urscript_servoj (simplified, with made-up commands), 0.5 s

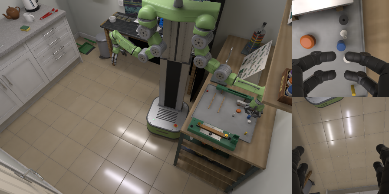R joints 101 -34 69 80 114 155 32, 21 -513 144, 0 0 -100, 95 -31 0, 126, tips 18 -74 147, 18 74 147, -18 74 147, -18 -74 147. L joints 73 12 51 31 39 -115 -147, 232 684 78, 1 0 -100, 39 92 0, 13, tips 19 15 131, 18 -15 130, -18 -15 130, -18 15 130. Torso joints 787. Base. Camera 1246 241 1341, -57 -24 -79, -34 94 -4
right: servoj([1.7575, -0.5998, 1.2106, 1.3991, 1.9964, 2.6988, 0.5498])
right: rq_move(0)
right: set_thumb([0.018, -0.074, 0.147])
right: set_index([0.018, 0.074, 0.147])
right: set_middle([-0.018, 0.074, 0.147])
right: set_ring([-0.018, -0.074, 0.147])
left: servoj([1.2731, 0.2162, 0.8894, 0.5329, 0.6774, -2.0096, -2.5724])
left: rq_move(228)
left: set_thumb([0.019, 0.015, 0.131])
left: set_index([0.018, -0.015, 0.130])
left: set_middle([-0.018, -0.015, 0.130])
left: set_ring([-0.018, 0.015, 0.130])
set_torso([0.787])
set_base([0.000, 0.000, 0.0000])

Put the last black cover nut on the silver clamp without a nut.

right: servoj([1.7572, -0.6000, 1.2099, 1.4004, 1.9966, 2.6981, 0.5505])
left: servoj([1.3201, 0.2729, 0.8293, 0.5097, 0.6503, -1.9718, -2.6059])
left: set_thumb([0.019, 0.015, 0.130])
set_base([0.000, 0.000, 0.0002])
